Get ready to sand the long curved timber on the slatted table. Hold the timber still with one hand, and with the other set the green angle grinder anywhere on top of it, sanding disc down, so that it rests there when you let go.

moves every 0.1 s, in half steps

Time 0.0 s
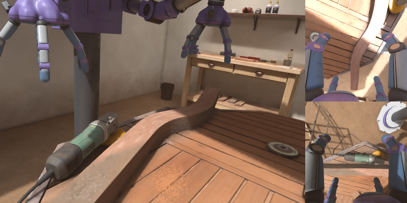C517 R427526406500600500589500545196t500390679i609500679m500609679r391500679 L554514481500600500411500455196t500610679i610500679m500390679r390500679

Rt500501500i499500500m500499500r501500500
R506502495500500494500t500512500i488500500m500488500r512500500 L505510506
R514504485500498487500 L516528518498502501500
R523508475500496479500t500510499i489500499m500489499r510500499 L526548530497502503500
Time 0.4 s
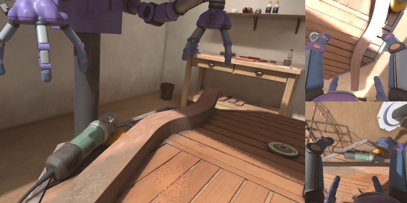C517 R429527404506600500589494546177t500402679i598500679m500598679r402500679 L556518483500600499410499456196t500610679i610500679m500390679r390500679

R532510470502494472500t500506499i490500499m500490499r510500499 L532562541497502503500
R537510466501494467500t500505500i489500500m500489500r511500500 L535570549497502503500
R537510466501494465500t500505500i489500500m500489500r512500500 L534576555
R535510467500494463500t500507500i494500500m500494500r506500500 L534576561498502501500
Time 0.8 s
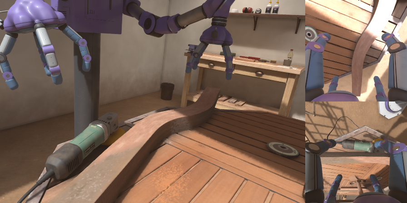C517 R436528398526596502584476549159t500408679i586500679m500586679r414500679 L563531492498600497410497457196t500610679i610500679m500390679r390500679

R534510468500494463500t500508500i496500500m500496500r504500500 L529576562500504500500
R532510470499496462500t500498500i497500500m500497500r503500500 L525574566
R529510472497496463500t500503501i487500500m500487500r513500500 L522572568500504500500
R527510477497496463500t500504500i499500500m500499500r501500500 L519570571502504499500
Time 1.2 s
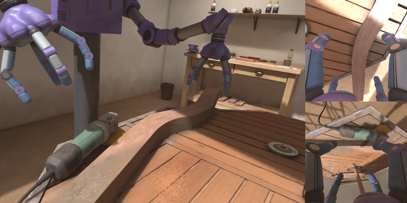C517 R444530391554584503570453553144t500414679i577500679m500577679r423500679 L569548508498600497408497460196t500610679i610500679m500390679r390500679

R527510479497496463500t500509500i494500500m500494500r506500500 L517570572
R528512484497498463500t500503500i506500500m500506500r494500500 L513564570504504499500
R525510486497500466500 L509554563
R523508490497500469500 L507546557503504497500
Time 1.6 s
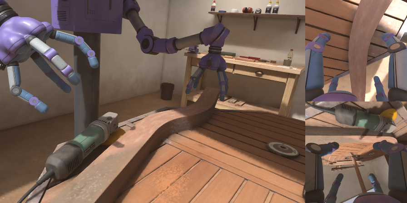C517 R450531388573568503555438555143t500418679i581500679m500581679r419500679 L571561522499600499407498462196t500610679i610500679m500390679r390500679

R523508493495502467500 L503540550503504497500
R526510496493502464500 L503532540
R528512499493504464500 L501516523
R534510505493506464500
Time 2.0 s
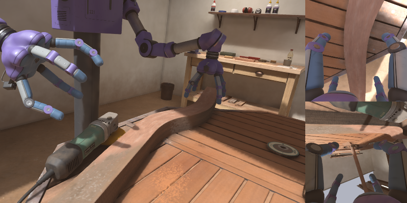C517 R457533388588547499539428557145t500418679i582500679m500582679r418500679 L572567529500600500407500464196t500610679i610500679m500390679r390500679

R536510511490508464500
R540508519487512466500
R542510524487516469500
R545510530486520472500
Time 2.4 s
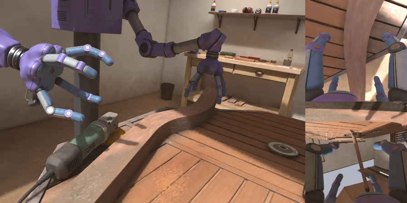C517 R465534391596524487527426561145t500418679i582500679m500582679r418500679 L572566529500600500407500464196t500610679i610500679m500390679r390500679

R547508539486524478500
R545506543488528486500
R538506544492530494500
R530504541496528501500
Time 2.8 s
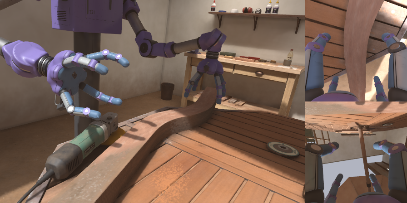C517 R474534399593514467533428561145t500418679i582500679m500582679r418500679 L572566529500600500407500464196t500610679i610500679m500390679r390500679

R522502534499524508500
R518500527503522513500
R514500519506520519500
R512498514508516522500
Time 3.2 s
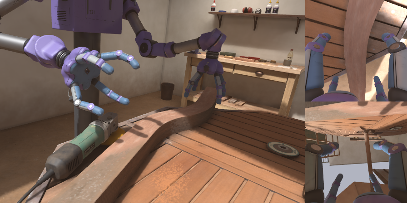C517 R477535404585525453550431553145t500418679i582500679m500582679r418500679 L572566529500600500407500464196t500610679i610500679m500390679r390500679

R508498509512512526500
R507498505515508529500
R503500503515504532500
R498502504517500533500
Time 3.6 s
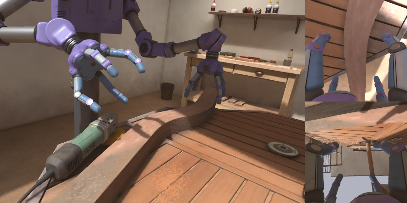C517 R478535405574547453566439544145t500418679i582500679m500582679r418500679 L572566529500600500407500464196t500610679i610500679m500390679r390500679

R491506505517498533500
R485508505517496533500
R477514504519494534500
R471520504520494533500
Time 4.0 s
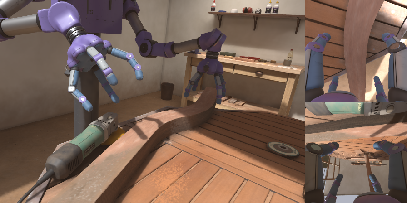C517 R474539407562569463578451539145t500418679i582500679m500582679r418500679 L572566529500600500407500464196t500610679i610500679m500390679r390500679

R466528503519494531500
R460534503519492531500
R454540502520492530500
R450548501522494531500
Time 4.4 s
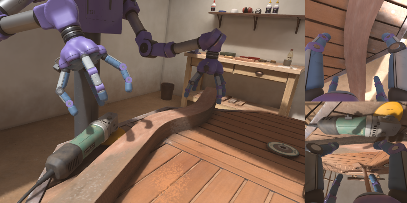C517 R465547408547585477585464538145t500418679i582500679m500582679r418500679 L572566529500600500407500464196t500610679i610500679m500390679r390500679

R450552501522494529500
R452556502522494526500
R456552501521494521500
R466544503517496517500
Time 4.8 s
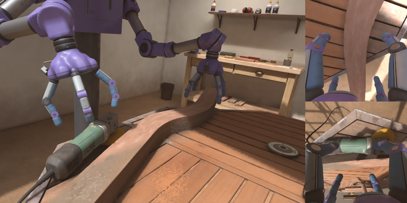C517 R455557409534594491588472537145t500418679i582500679m500582679r418500679 L572566529500600500407500464196t500610679i610500679m500390679r390500679

R480524501
R493508501503500503500
hold
hold
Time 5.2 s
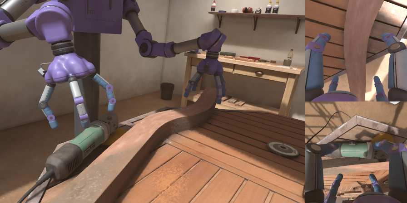C517 R453560409530595495589474537145t500418679i582500679m500582679r418500679 L572566529500600500407500464196t500610679i610500679m500390679r390500679

R494526502t500513500i489500500m500489500r511500500 L498522504500502500500t500495500i495500500m500505500r505500500
R490552503t500514500i488500500m500488500r512500500 L495544507
R494574502i488500500m500488500r512500500 L494564505t500496500i495500500m500505500r505500500
R500582500t500501500i495500500m500495500r505500500 L498568501t500497500i496500500m500504500r504500500
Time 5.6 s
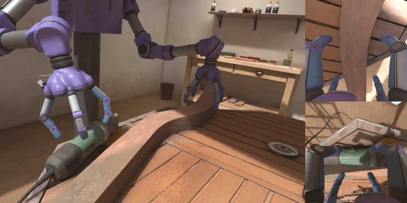C517 R452572410530595495589474537119t500431679i570500679m500570679r430500679 L571576530499600500407500464189t500604679i604500679m500396679r396500679

R508580501t500503500i495500500m500495500r505500500 L500562500t500497500i495500500m500505500r505500500
R511570498i495500500m500495500r505500500 L500546500t500497500i496500500m500504500r504500500
R511548498t500511498i484500498m500484498r515500498 L500524500t500497500i496500500m500504500r504500500
R507530499t500517496i475500495m500475495r525500495 L500508500t500497500i496500500m500504500r504500500
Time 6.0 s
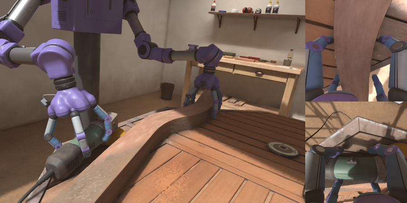C517 R454584410530595495589474537102t500439678i559500678m499560678r439500678 L571585530500600500407500464178t500600679i598500679m500402679r402500679

R503514500t500498500i503500500m501502500r498500500 Lt500497500i496500500m500504500r504500500
Ri512500502m501510502r491499502 Lt500497500i496500500m500504500r504500500
R500500500m501514503r485499503 Lt500497500i496500500m500504500r504500500
Rm500505501r495500501 Lt500496500i496500500m500504500r504500500
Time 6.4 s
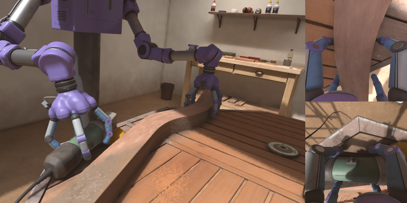C517 R454586410530595495589474537112t500435679i565500679m500566679r434500679 L571585530500600500407500464169t500596679i593500679m500407679r407500679

Lt500496500i496500500m500504500r504500500
Rr501500499 Lt500497500i496500500m500504500r504500500
Lt500497500i496500500m500504500r504500500
R500500500 Lt500497500i496500500m500504500r504500500
Lt500496500i496500500m500504500r504500500
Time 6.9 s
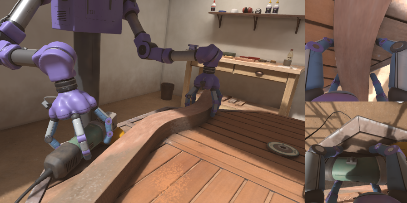C517 R454586410530595495589474537112t500434679i565500679m500566679r435500679 L571585530500600500407500464158t500590679i587500679m500413679r413500679

Lt500496500i495500500m500505500r505500500
Lt500496500i495500500m500505500r505500500
Lt500496500i495500500m500505500r505500500
Lt500497500i495500500m500505500r505500500
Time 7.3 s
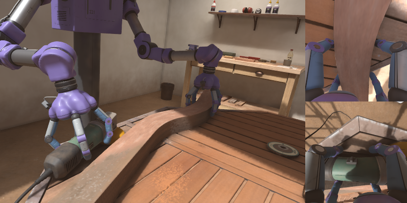C517 R454586410530595495589474537112t500434679i565500679m500566679r435500679 L571585530500600500407500464147t500585679i581500679m500419679r419500679

Lt500497500i495500500m500505500r505500500
Lt500496500i495500500m500501500r505500500
Lt500496500i495500500m500499500r505500500
Lt500496500i501500500r505500500
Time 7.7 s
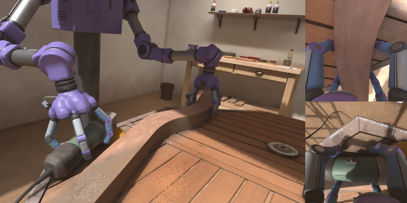C517 R454586410530595495589474537112t500434679i565500679m500566679r435500679 L571585530500600500407500464142t500580679i578500679m500419679r425500679

Lt500496500i501500500r505500500
Lt500496500r505500500
Lt500497500r505500500
Lt500497500r505500500
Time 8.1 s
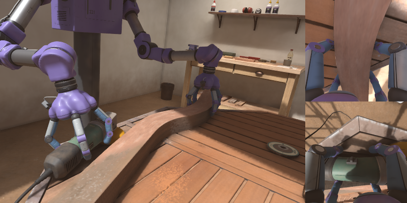C517 R454586410530595495589474537112t500434679i565500679m500566679r435500679 L571585530500600500407500464137t500576679i579500679m500419679r430500679

Lt500495500r505500500
Lr505500500
Lt500496500r499500500
Lt500496500r499500500
Lt500495500
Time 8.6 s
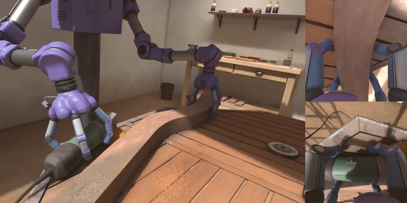C517 R454586410530595495589474537112t500434679i565500679m500566679r435500679 L571585530500600500407500464131t500569679i579500679m500419679r431500679

Lt500495500
Rt500507500i493500500m500492499r507500500 Lt500500499
Rt500512500i488500500m500487499r512500500 Lt500492499i486500500m500514500r514500498
Rt500512500i488500500m500488500r512500500 Lt500483497i472500497m500528498r527500495
Rt500512500i488500500m500488500r512500500 Lt500476495i463501494m499537495r534499491
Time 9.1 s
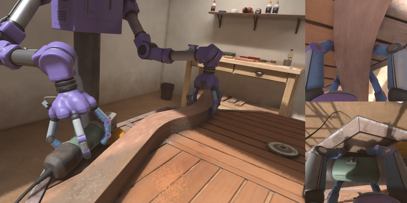C517 R454586410530595495589474537091t500445679i556500679m500555679r444500679 L571585530500600500407500465121t500565679i576498679m503424679r437503678

Rt500501500i498500500m500498500r502500500 Li465503494m496532495r530496492
Rt500506498i490500497m500491497r510500497 Li466505494m493529495r526492493
Rt500513495i481500493m500480493r520500493 Li465507494m492529496r524490494
Rt500521492i470500488m500470488r531500488 Lm491529496
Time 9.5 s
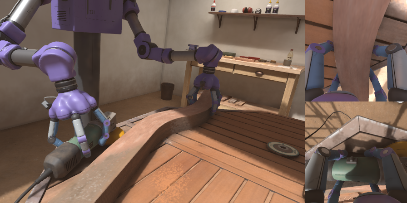C517 R454586410530595495589474537075t500453677i546499677m500547677r452501677 L571585530500600500406500465116t500563678i574497679m505427679r441506678

Li465508494r525489494
Ri477503491m503478492r524496491
R500490500m504481493r521493492 Li465510494m490529496r525488494
R500474500i479505492 Lr525487494
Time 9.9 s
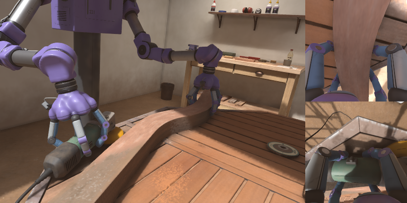C517 R454586410529595495590474537067t500455676i542497676m498541676r457504676 L571585530500600500406500465116t500563678i574497679m505427679r441506678

R502456499m505481493r521492492 Li465511494r525486493
R502434499i478504491m502480492r522496491
R499414498 Li465513493m489529495r525485493
R498410501t500515495i479504491m502481492r520496492
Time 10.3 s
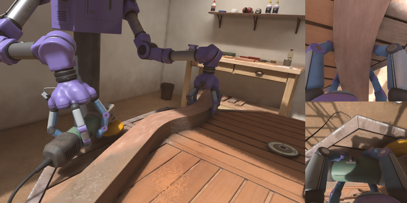C517 R454576409530595495589474537067t500455676i542496677m498541676r458504676 L571585530500600500406500465116t500563678i574497679m505427679r441505678

R500416500 Li465514493m488529495r525484493
R500430500t500514496i481505492m502483493r519496493 Li466514493r525483493
R499444498t500514495m502484493r518496493 Li467515494m487529495r525482493
R498464501t500513495i482505493m502485494r517496493
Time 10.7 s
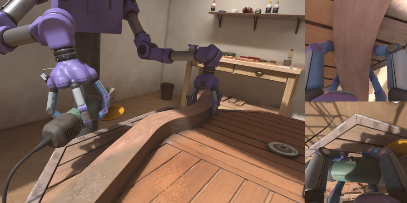C517 R454563410530595495589474537067t500454677i542496677m498540676r457504676 L571585530500600500406500465116t500563678i575497679m505427679r441505678

Ri484505493m502486494r516496493 Lt501480495i467516494m486529495r525481493
Rt500512496i485505494m502488495r515496494
Rt500511496 Lt501480495i467518493m485529495r525480493
Ri485505494m502489495r514495494
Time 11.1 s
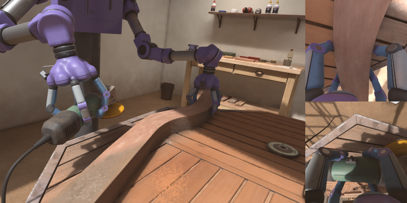C517 R454562410530595495589474537067t500454677i543496677m498541676r457504676 L571585530500600500406500465116t500563678i575498679m505427679r441505678

Ri486505494r514495495
Lt501480495i467519493m484529495r525478492
hold
hold
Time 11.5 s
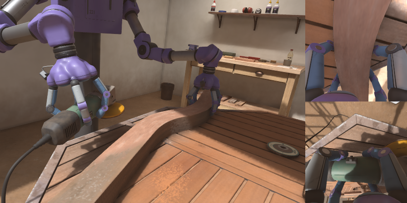C517 R454562410530595495589474537067t500454677i543496677m498541676r457504677 L571585530500600500406500465116t500563678i575498679m505427679r441505678

Lt501480495i467520493m483529495
hold
Ri485506494m502488495r515495494
Lt501480495m481529494
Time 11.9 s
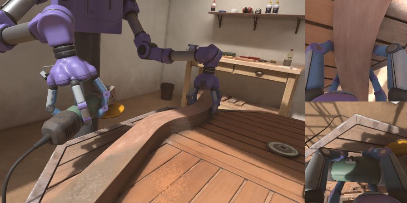C517 R454562410530595495589474537067t500454677i543496677m498541676r457504677 L571585530500600500406500465116t500563678i575498679m505427679r441505678

hold
hold
Lt501480495
Lt501480495m480529494
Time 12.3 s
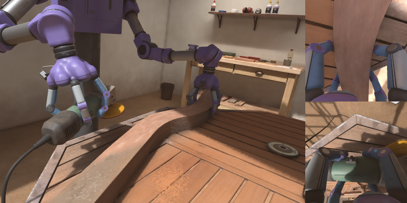C517 R454562410530595495589474537067t500454677i543496677m498541676r457504677 L571585530500600500406500465116t500563678i575498679m505427679r441505678

R502488499 Lt501480495
R518482487501500502500 Lt501480495m479529494
R536474474503500503500 Lt501480495
R555466460504500505500 Lt501480495
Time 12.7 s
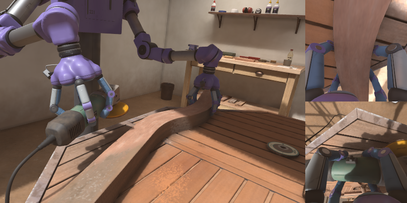C517 R459560406529596496590475537067t500454677i543496677m498541676r457504677 L571585530500600500406500465116t500563678i575498679m504427679r440505678

R565462452502500506500 Lt501480495m479529494
R572460449502500506500 Lt501480495m478529494
R572460449502498506500 Lt501480495
R576462450502498506500i485504494m503487495r515497494 Lt501480495
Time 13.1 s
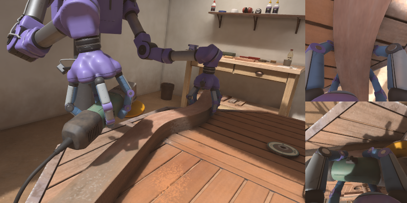C517 R474554395525597500590477536068t500454677i542496677m497541676r457503677 L571585530500600500406500465116t500563678i574498679m504427679r440505678

R574470457502500506500 Lt501480495
R563502488500506503500 Lt501480495
R547536518497512503500 Lt501480495
R530554538497514500500 Lt501480495
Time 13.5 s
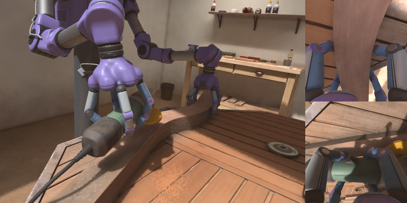C517 R486559394522598499593480530067t500454677i542496677m497541676r457503676 L571585530500600500406500465116t500563678i574498679m504427679r440505678

R519550537499514498500 Lt501480495
R509538526499508498500 Lt501480495
R507524515 Lt501480495
R502512506 Lt501480495
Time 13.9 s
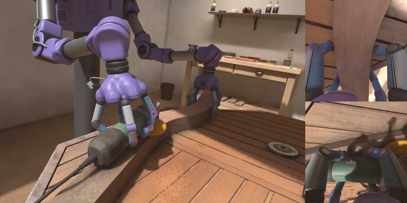C517 R488568398521598496594480526067t500455677i543496677m497541676r457504676 L571585530500600500406500465116t500563678i574498679m504427679r440505678

R498504501 Lt501480495
R498498501503500497500 Lt501480495
Lt501480495
Lt501480495
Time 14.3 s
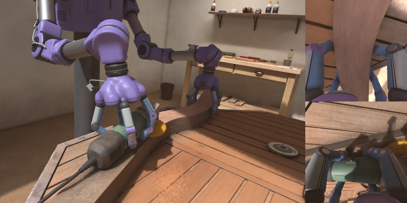C517 R488569398522597497594479525067t500455677i542496677m497541676r457504676 L571585530500600500406500465116t500563678i574498679m504427679r440505678

Lt501480495
Ri484505493m502486494r515495495 Lt501480495
Lt501480495
Lt501480495
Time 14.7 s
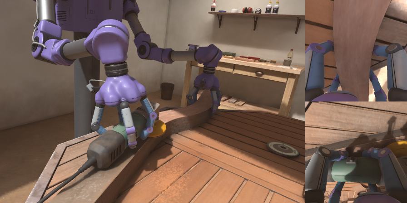C517 R488569399522597497594479525067t500455677i542497677m497541676r457504676 L571585530500600500406500465116t500563678i574498679m504427679r440505678

Lt501480495
Lt501480495
Lt501480495
R501502502t500508497i488504495m502488495r512496496 Lt501480495
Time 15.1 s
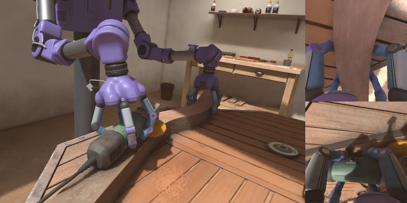C517 R488569399522597497594479526067t500455677i542497677m497541676r457504676 L571585530500600500406500465116t500563678i574498679m504427679r440505678

Rt500503499i495501498m501495498r505499498 Lt501480495
R500500500t500499500i501500500m500501500r499500500 Lt501480495
Rt500497500i504500500m501504500r496500500 Lt501480495
Rt500495500i505501500m501505500r495500500 Lt501480495
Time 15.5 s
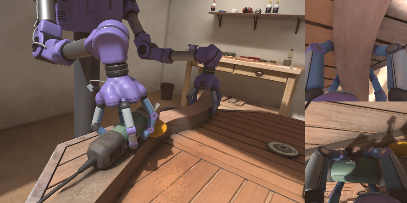C517 R488570399523597497594479526072t500452677i545496677m496543676r455504676 L571585530500600500406500465116t500563678i574498679m504427679r440505678

Rt500482501i520502501m503521502r481498501 Lt501480495
Rt500468501i535504501m503531502r472497502 Lt501480495
Rt500478501i528503501m503525502 Lt501480495
Rt500491501i513502501 Lt501480495
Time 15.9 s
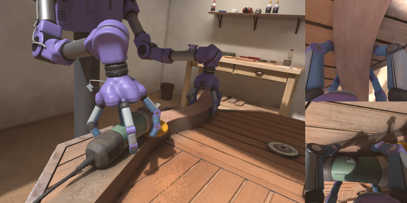C517 R488570399523597498594479526129t500424678i576500678m499572678r429501678 L571585530500600500406500465116t500563678i574498679m504427679r440505678

Rr495499500 Lt501480495
Rm500502500 Lt501480495
Rt500501500i499500500 Lt501480495
R498498501 Lt501480495
